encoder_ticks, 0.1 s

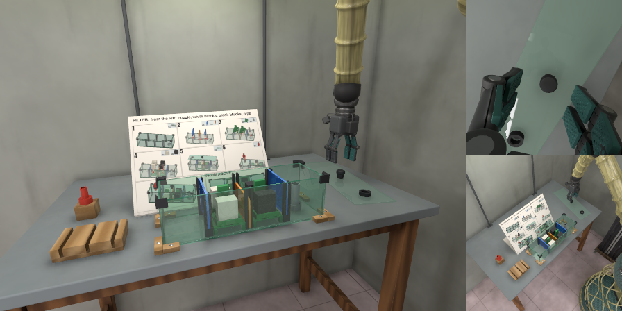R joints 151 33 -66 114 31 -29 -43, 275 -795 88, 1 0 -100, -81 -59 -1, 66. Torso joints 622. Base. Camera 337 138 341, 34 -90 -27, -94 -34 -3
3768,2429,1301,3340,2400,1720,1558,66,622,0,0,2048

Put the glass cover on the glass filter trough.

3765,2448,1306,3335,2401,1741,1554,66,622,0,0,2048
